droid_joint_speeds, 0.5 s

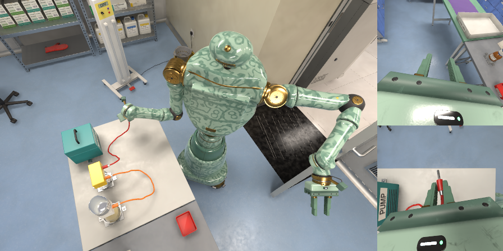R joints 6 -5 48 127 13 -139 -69, 172 -532 121, -32 -47 -82, -82 57 0, 15. L joints 44 102 -55 123 -160 48 64, 463 520 306, 78 26 -57, 31 -95 0, 40. Torso joints 388. Base. Camera 774 18 1162, -53 -13 -84, -29 96 4

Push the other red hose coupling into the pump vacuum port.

[-0.39, 0.27, -0.22, 0.09, 0.33, 0.32, -0.38, 1.00, 0.00, 0.00, 0.00, 0.00, -0.01, 0.00, 0.00, 0.63, 0.002, 0.000, 0.000, 0.000]
